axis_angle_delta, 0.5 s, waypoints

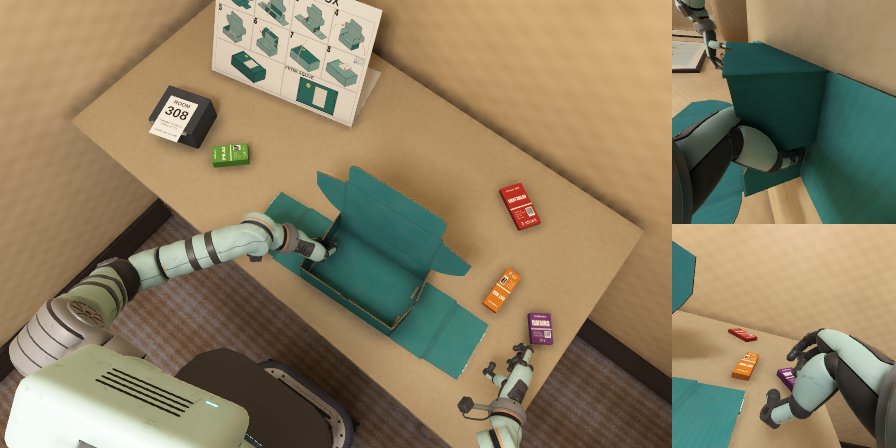R 470 -331 89, 50 45 -74, 86 -33 38, 28, tips 13 11 91, 13 68 91, 5 37 63. L 478 112 27, 65 0 -76, 0 100 0, 0, tips 12 -33 104, 19 -44 105, 3 -43 105. Base. Camera 175 -142 1144, 30 22 -93, 57 -82 -1

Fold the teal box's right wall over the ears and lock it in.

right position: 0.0 0.0 0.0; rotation: 0.14 0.98 0.11 0.1; gripper: 7.3; thumb: -0.2 -2.0 1.3; index: 0.3 1.9 1.3; middle: -0.2 4.5 4.2
left position: 0.0 0.1 -0.5; rotation: -0.08 -1.00 0.00 0.7; thumb: 0.5 -1.6 -0.6; index: -0.1 0.7 -0.3; middle: 0.1 0.7 -0.3
base: 0.0 0.0 0.0
